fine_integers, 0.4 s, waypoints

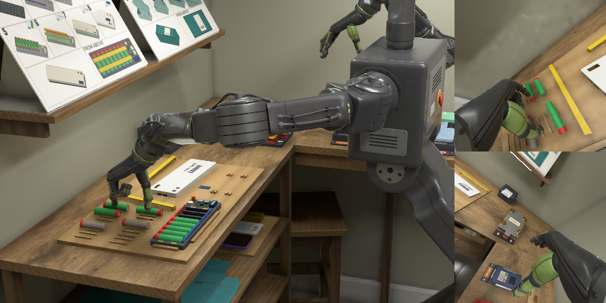R 267 -380 267, 0 0 -100, 100 0 0, 96, tips 15 -12 123, 21 106 124, 4 106 125, -13 107 122, -28 104 102. L 552 362 52, -1 -1 -100, -100 -9 1, 48, tips 15 -3 124, 15 -90 125, 7 -43 74, -10 -40 66, -22 -39 59. Base. Camera -307 1585 721, 41 -84 -35, -90 -43 -3
26715,-38003,26708,-22203,-22210,4,9600,1494,-1202,12307,2112,10564,12424,395,10632,12533,-1255,10667,12163,-2815,10435,10223,55240,36247,5213,23077,-21119,-55,4809,1485,-350,12445,1463,-9007,12543,663,-4311,7384,-963,-4050,6579,-2154,-3913,5872,0,0,0

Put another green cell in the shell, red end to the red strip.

26779,-38031,26644,-22203,-22204,8,9600,1492,-1200,12307,2112,10562,12425,393,10631,12533,-1256,10666,12164,-2816,10434,10224,61781,36959,4662,23146,-21183,16,4828,1490,-384,12441,1466,-9026,12542,664,-4359,7336,-965,-4050,6611,-2148,-3905,5954,-4,-5,0
